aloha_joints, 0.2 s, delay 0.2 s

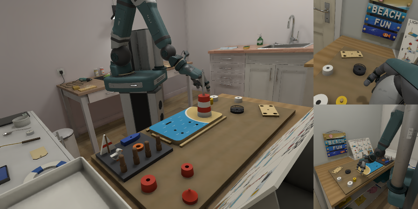R joints -82 16 142 -23 39, 93 447 974, -34 28 -90, 62 78 0, 35, tips 15 12 124, 15 81 126, 6 43 74. Torso joints 670. Base. Camera 1003 603 1239, -86 -39 -34, -37 92 -12
[-1.424, 0.278, 2.484, -0.396, 0.681, 0.36, 0.015, 0.012, 0.124, 0.015, 0.081, 0.126, 0.006, 0.043, 0.074, 0.670, 0.000, 0.000, 0.000]

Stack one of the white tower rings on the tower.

[-1.558, 0.476, 2.383, -0.482, 0.659, 0.36, 0.015, 0.012, 0.124, 0.015, 0.081, 0.126, 0.006, 0.044, 0.074, 0.670, 0.000, 0.000, 0.000]
